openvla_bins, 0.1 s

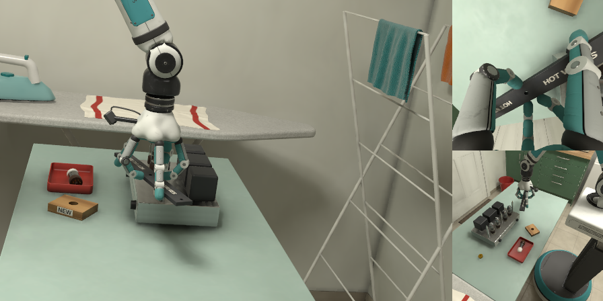R -156 58 1357, -13 95 28, 84 -5 54, 35, tips 0 -27 132, 99 -32 140, 14 21 133, -14 21 133, -100 -32 140. Camera 603, 14 -95 -28

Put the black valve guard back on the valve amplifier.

129 115 139 127 135 130 34 128 128 128 128 128 128 128 128 128 128 128 128 128 128 128
